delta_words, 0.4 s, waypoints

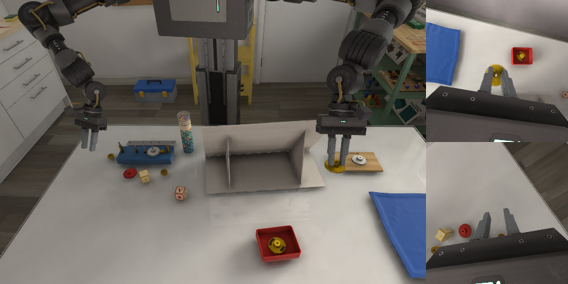R -496 642 754, -23 84 -49, -91 0 41, 29. L 303 519 513, -6 86 -50, -99 -1 11, 18. Base. Camera 758, -3 65 76, 100 5 0

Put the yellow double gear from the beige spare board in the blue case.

R right 0 L left 134 up 50 away 24 tipnear 1 cw 13 close 4 B500500500
